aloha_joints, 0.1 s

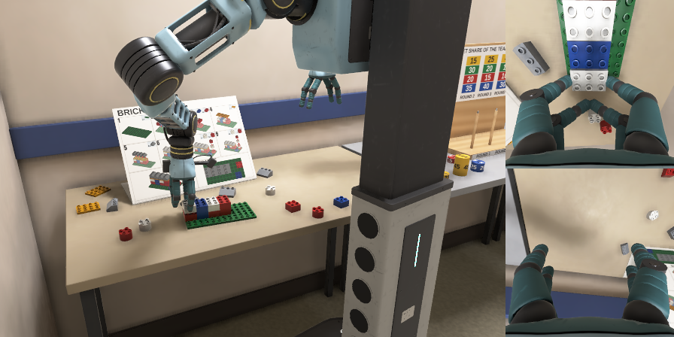R joints 42 54 -56 127 -115 100 153, 367 -186 257, 0 0 -100, 0 100 0, 112, tips 19 -66 131, 19 66 131, -19 66 131, -19 -66 131. L joints 0 65 -43 108 44 -65 25, 316 351 53, 2 8 -100, -96 26 0, 41, tips 18 27 130, 19 -30 131, -19 -5 125, -19 6 125. Torso joints 813. Base. Camera -605 715 510, 79 -51 -35, -55 -84 -2
[0.006, 1.140, -0.752, 1.880, 0.768, -1.130, 0.435, 0.36, 0.018, 0.027, 0.130, 0.019, -0.030, 0.131, -0.019, -0.005, 0.125, -0.019, 0.006, 0.125, 0.734, 0.936, -0.971, 2.215, -2.013, 1.741, 2.665, 1.00, 0.019, -0.066, 0.131, 0.019, 0.066, 0.131, -0.019, 0.066, 0.131, -0.019, -0.066, 0.131, 0.813, 0.000, 0.000, 0.000]

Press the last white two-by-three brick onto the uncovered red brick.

[0.007, 1.127, -0.758, 1.863, 0.759, -1.123, 0.432, 0.23, 0.018, 0.001, 0.121, 0.019, 0.011, 0.114, -0.019, 0.007, 0.118, -0.019, -0.006, 0.118, 0.734, 0.935, -0.971, 2.214, -2.013, 1.741, 2.664, 1.00, 0.019, -0.066, 0.131, 0.019, 0.066, 0.131, -0.019, 0.066, 0.131, -0.019, -0.066, 0.131, 0.813, 0.000, 0.000, 0.000]
